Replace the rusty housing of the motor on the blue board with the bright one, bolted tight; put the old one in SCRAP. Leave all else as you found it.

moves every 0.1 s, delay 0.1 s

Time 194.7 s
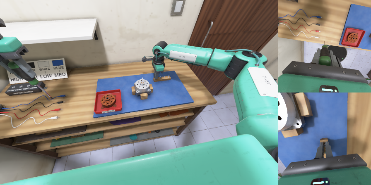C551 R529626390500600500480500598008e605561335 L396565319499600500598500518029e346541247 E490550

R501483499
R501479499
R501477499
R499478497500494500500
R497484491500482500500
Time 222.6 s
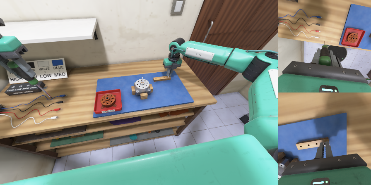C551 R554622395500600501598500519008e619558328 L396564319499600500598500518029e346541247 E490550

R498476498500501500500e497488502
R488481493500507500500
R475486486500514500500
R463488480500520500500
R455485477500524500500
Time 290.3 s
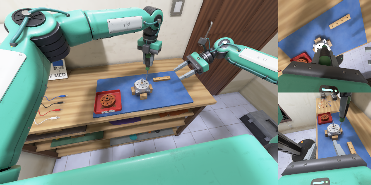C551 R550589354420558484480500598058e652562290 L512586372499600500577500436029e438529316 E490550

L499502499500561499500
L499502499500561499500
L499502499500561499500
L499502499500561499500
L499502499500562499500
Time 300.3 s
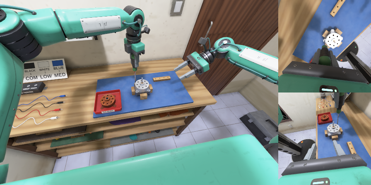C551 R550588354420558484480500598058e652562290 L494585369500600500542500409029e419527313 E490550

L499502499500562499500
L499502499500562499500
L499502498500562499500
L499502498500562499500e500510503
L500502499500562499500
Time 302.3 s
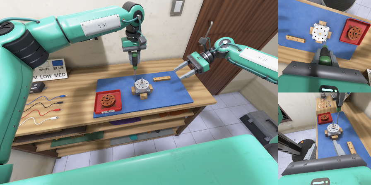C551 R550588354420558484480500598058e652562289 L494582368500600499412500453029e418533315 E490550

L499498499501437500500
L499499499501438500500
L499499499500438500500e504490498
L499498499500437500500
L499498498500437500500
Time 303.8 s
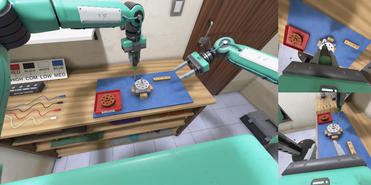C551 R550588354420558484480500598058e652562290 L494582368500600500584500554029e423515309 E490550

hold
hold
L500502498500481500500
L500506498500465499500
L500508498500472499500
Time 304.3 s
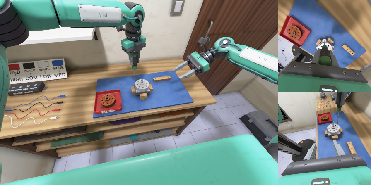C551 R550588354420558484480500598058e652562290 L494583368500600500566500575029e423514309 E490550

L498507498500493500500
L499504498500523500500
L500502499500547500500
L499501499500559500500
L499501499500561499500
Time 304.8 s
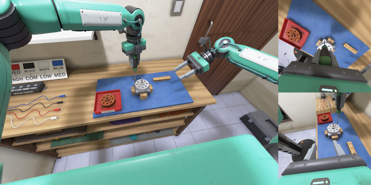C551 R550588354420558484480500598058e652562290 L494585368500600500592500539029e422518310 E490550

L499501499500561499500
L499501499500562499500e497514505
L499502498500562499500
L499502498500562499500
L499502498500562499500
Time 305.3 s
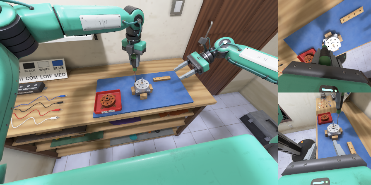C551 R550588354420558484480500598058e652562290 L494585368500600500577500436029e419524313 E490550

L499502499500562499500
L500502499500562499500
L500502499500562499500
L500502498500562499500e499511503
L499502498500562499500
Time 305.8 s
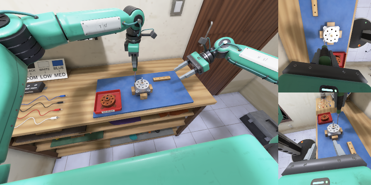C551 R550588354420558484480500598058e652562290 L494585368500600500478500402029e418530314 E490550

L499502498499562499500
L500502499499562499500
L500502499499561499500
L500502498499562499500
L500502498499562499500
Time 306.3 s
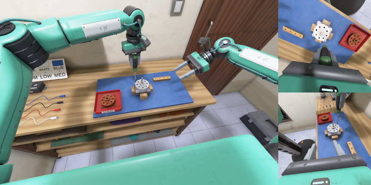C551 R550588354420558484480500598058e652562290 L494585369499600500403500475029e418535315 E490550

L499503498499562499500e501508502
L499503498499562499500
L499501498499558499500
L500495498499537499500
L500489498499511499500
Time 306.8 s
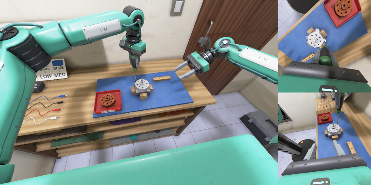C551 R550588354420558484480500598058e652562289 L494585369500600500424500565029e417537315 E490550

L500488497500479500500
L499493498500453500500
L499498499500440500500
L498499500500438500500
L499499499500438500500e503492499
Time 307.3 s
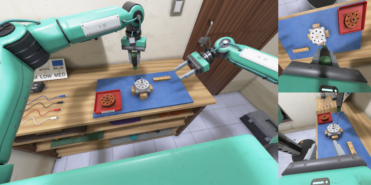C551 R550588354420558484480500598058e652562289 L494582368500600500400500495029e418534315 E490550

L499498498500438500500
L499498498500437500500
L499499499500437500500
L499499499500438500500e504490498
L499498499500438500500
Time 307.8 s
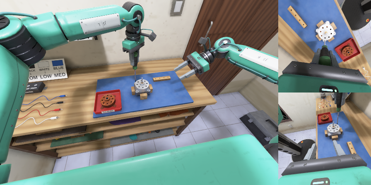C551 R550588354420558484480500598058e652562289 L494582368500600500461500408029e418529314 E490550

L499498499500437500500
L499499499500437500500
L499499499500438500500e504489497
L499498498500438500500
L499498499500438500500
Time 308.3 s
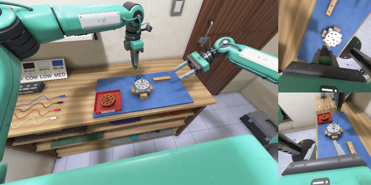C551 R550588354420558484480500598058e652562289 L494582368501600500566499425029e419523312 E490550

L499499499500438500500
L499499499500437500500
L499498498500437500500e509485496
L499498498500438500500
L499498499500442500500
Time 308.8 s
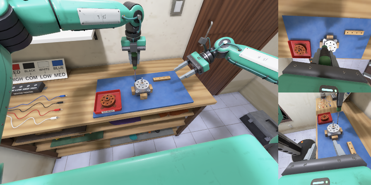C551 R550588354420558484480500598058e652562290 L494582368501600500596499527029e422516309 E490550

L499499499500462500500
L499499499
hold
L499498498500500500500
hold
L499499499500497500500
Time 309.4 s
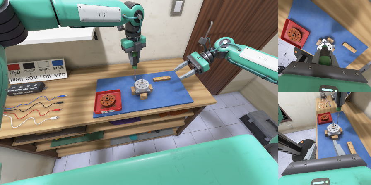C551 R550588354420558484480500598058e652562290 L494582368500600500582500557029e423514309 E490550

L499503499500481500500
L499506499500467500500
L499508499500473500500
L500507498500493500500
L499505498500523500500
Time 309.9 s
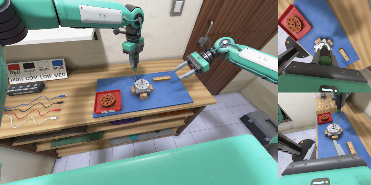C551 R550588354420558484480500598058e652562290 L494585368500600500559500580029e424513309 E490550

L499502499500547500500
L499501499500559500500
L499501499500561500500e496515506
L499501499500562500500
L499501499500562499500
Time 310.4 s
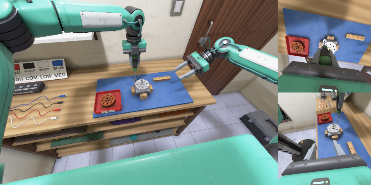C551 R550589354420558484480500598058e652562290 L494586368499600500600501497029e421520311 E490550

L499501499500562499500
L499502499500562499500
L499502498500562499500
L499502498500562499500e499512504
L499502499500562499500
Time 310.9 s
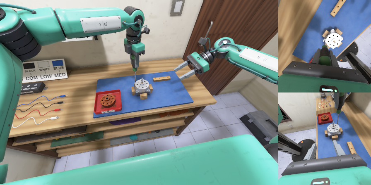C551 R550589354420558484480500598058e652562290 L494585368500600500543500410029e419526313 E490550

L499502499500562500500
L499502499500562500500
L499502499499561499500
L499502499499561499500
L499502498499562499500
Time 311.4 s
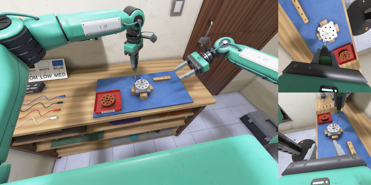C551 R550588354420558484480500598058e652562290 L494585369499600500440500420029e418532315 E490550

L500502498500562499500e500511503
L499502498499562499500
L500502498499562500500
L499502498499562500500
L499503498499562499500
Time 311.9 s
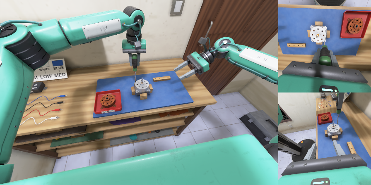C551 R550588354420558484480500598058e652562290 L494585369499600501402499517029e418536315 E490550

L499501498499558499500e501507502
L499495498499538499500
L500489498499512500500
L500488498499478500500
L499493498500452500500
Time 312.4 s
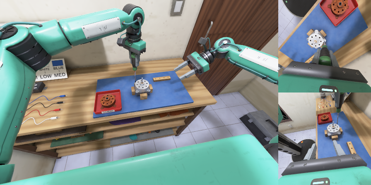C551 R550589354420558484480500598058e652562289 L494583368500600500417500556029e418536315 E490550

L498497499501440500500
L498499499500438500500
L499499499500438500500e503491498
L500499499500438500500
L500498499501438500500
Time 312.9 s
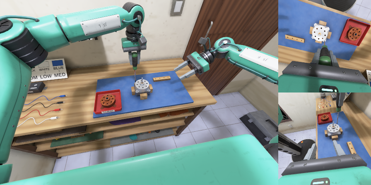C551 R550588354420558484480500598058e652562289 L494582368500600500412500452029e418531314 E490550

L499499499500438500500
L498498499500437500500
L499498499500437500500e504490498
L499498498501438500500
L499498498501438500500
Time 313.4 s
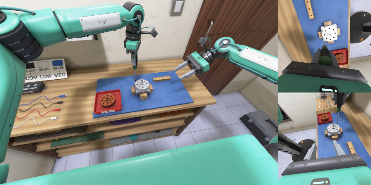C551 R550589354420558484480500598058e652562289 L494582368500600500505500400029e419526313 E490550

L499499499500437500500
L499499499500437500500e507489497
L499499499500438500500
L499498498500438500500
L499498499500438500500
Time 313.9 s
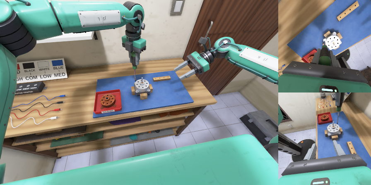C551 R550588354420558484480500598058e652562290 L494582368500600500592500461029e420520311 E490550

L499499499500438500500e509486496
L500498499501437500500
L499498498501441500500
L499498498500462500500
L499499499
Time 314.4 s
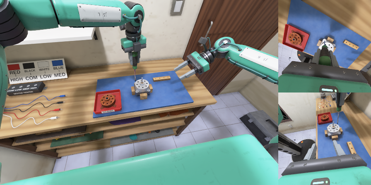C551 R550588354420558484480500598058e652562290 L494582368500600500583500556029e423513308 E490550

hold
L499499499500500500500
hold
L499499498500497500500
L499503498500481500500
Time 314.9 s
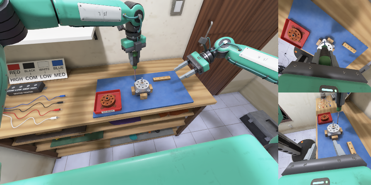C551 R550588354420558484480500598058e652562290 L494582368500600500581500559029e423513308 E490550

L499506498500467500500
L500507498501474500500
L499507499501493500500
L499504499500522500500
L499501499500546500500
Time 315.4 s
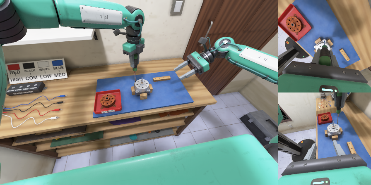C551 R550588354420558484480500598058e652562290 L494586368500600500568500573029e424513309 E490550

L499501499500559500500
L499501499500562500500e495516506
L499501499500562500500
L499501499500562500500
L499501499500561499500
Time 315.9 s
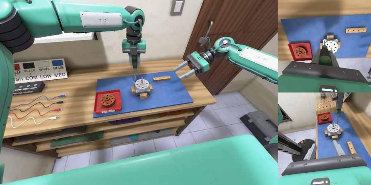C551 R550588354420558484480500598058e652562290 L494585368499600500597501475029e421520311 E490550

L499501499500561499500
L499501498500562499500e497514505
L499502498500562500500
L499502498500562500500
L499502499499562500500
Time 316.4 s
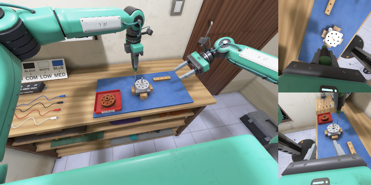C551 R550588354420558484480500598058e652562290 L494586368499600501523501403029e419527313 E490550

L499502499499562499500
L499502499499561499500e500513504
L499502498500561499500
L500502498500562500500
L500502498499562500500
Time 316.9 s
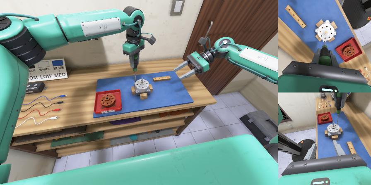C551 R550588354420558484480500598058e652562290 L494585368499600501424500435029e418532315 E490550

L500502499499562500500
L499502498499562499500e500508502
L499502498499562499500
L499502498499562499500
L500501498499558500500
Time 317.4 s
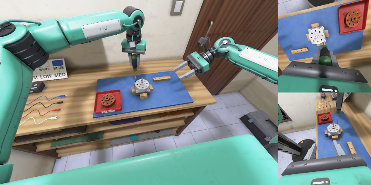C551 R550588354420558484480500598058e652562290 L494585369500600501408499538029e417536315 E490550

L500495498499537500500
L500488498499511500500
L499488498499478499500
L499494498500453500500
L498498499500440500500
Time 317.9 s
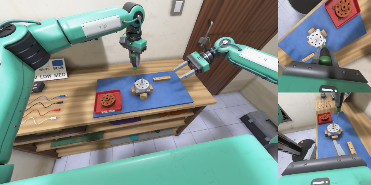C551 R550588354420558484480500598058e652562290 L494582368500600500407500538029e418535315 E490550

L499499499500438500500e502491498
L499499499500438500500
L499498499501438500500
L499498498501438500500
L499498499500437500500
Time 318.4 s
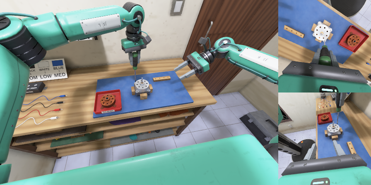C551 R550588354420558484480500598058e652562290 L494582368500600500425500433029e418530314 E490550

L499499499500437500500e504491498
L499499499500438500500
L499498498501438500500
L499498499501437500500
L499499499500437500500e505488496
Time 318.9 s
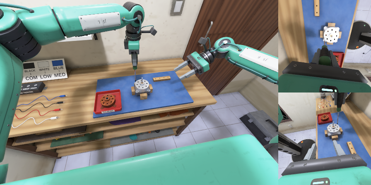C551 R550588354420558484480500598058e652562290 L494582368500600500528500404029e419525313 E490550

L500499499500438499500
L499498498500438500500
L499498498500438500500
L499498499501437500500
L500499499501437500500e509486496
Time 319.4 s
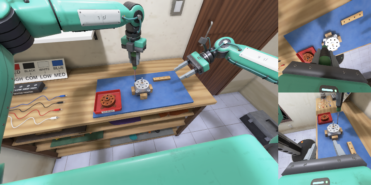C551 R550588354420558484480500598058e652562290 L494582368500600500599500483029e421518310 E490550

L499499499500438500500
L499498499500442500500
L498499499500462500500
hold
L499499498
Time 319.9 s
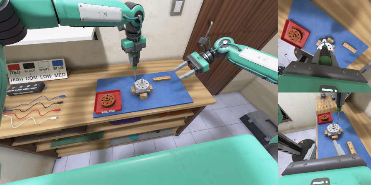C551 R550589354420558484480500598058e652562290 L494583368500600500582500558029e423513308 E490550

L500498498500500500500
hold
L499499499500497500500
L499503499500481499500
L499507499500467499500e507495498
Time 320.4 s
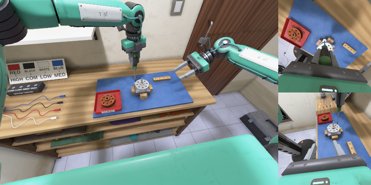C551 R550589354420558484480500598058e652562290 L494583368500600500575500566029e424513308 E490550

L500509499500474499500
L500507498500493500500
L499504498500523500500
L499502499501547499500
L499502499500559499500
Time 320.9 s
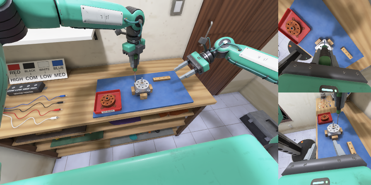C551 R550588354420558484480500598058e652562290 L494586368500600500581500559029e424514309 E490550

L499502499500562499500
L499502499500563499500
L499502499500563499500
L499502499500562499500e497515506
L500502499500562499500
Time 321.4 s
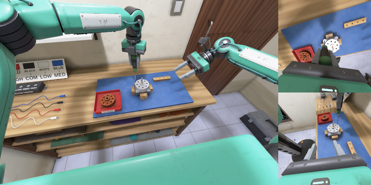C551 R550588354420558484480500598058e652562290 L494586368500600500589500455029e421521312 E490550

L500502499500563499500
L500502498500563499500
L499502498500562499500
L499502498500563499500
L499502499499563499500e498515504
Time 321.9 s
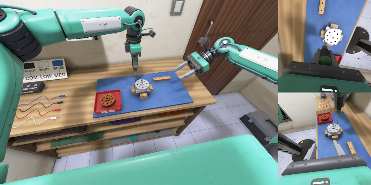C551 R550588354420558484480500598058e652562290 L494586368499600501500501400029e419528313 E490550

L500502499499562499500
L500502499499562499500
L500502498499563499500
L499502498499564499500e498511502
L499502498499560498500
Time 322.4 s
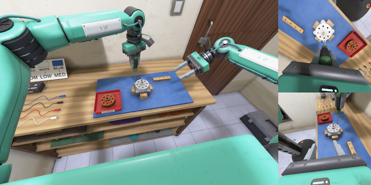C551 R550588354420558484480500598058e652562290 L494586368499600501411499454029e418533315 E490550

L499502498499539499500
L500502498499517499500
hold
hold
L500501498499495499500
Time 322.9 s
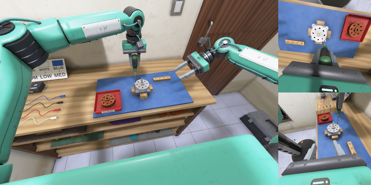C551 R550588354420558484480500598058e652562290 L494586369499600501401500485029e418534315 E490550

L500499498499489499500
L500493498499490499500
L500486498499492499500
L499478498500476499500
L499476497500456500500
